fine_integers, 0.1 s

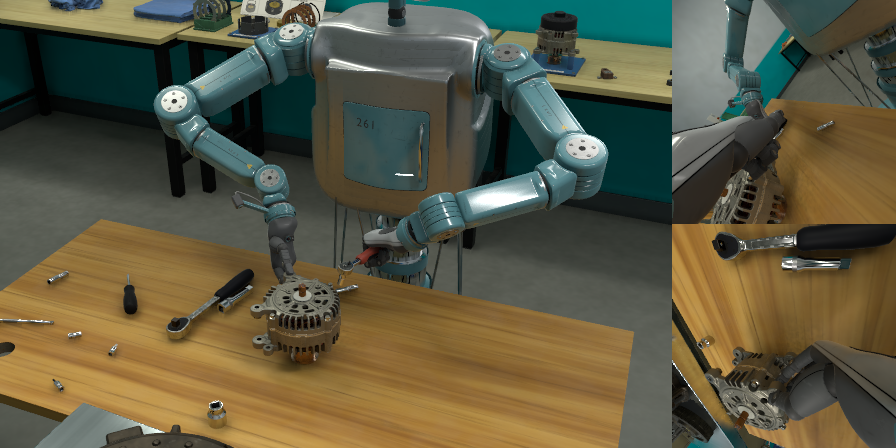R 507 -63 128, 77 64 1, 0 1 -100, 4, tips 18 37 123, 21 58 126, 2 54 124. L 452 89 124, 7 -19 -98, 28 94 -16, 0, tips 54 -100 78, 23 -43 56, 5 -40 54. Base. Camera 1671 512 958, -81 -33 -48, -38 93 -1
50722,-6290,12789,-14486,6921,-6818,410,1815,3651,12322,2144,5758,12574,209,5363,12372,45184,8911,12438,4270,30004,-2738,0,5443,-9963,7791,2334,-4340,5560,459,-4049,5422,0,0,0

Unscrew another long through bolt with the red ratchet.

51995,-7263,12689,-14946,5607,-5608,0,1733,7871,9719,1862,2321,10509,515,4165,11646,45243,8945,12457,4272,29989,-2736,0,5435,-9959,7797,2345,-4777,5489,465,-4567,5229,2,1,2
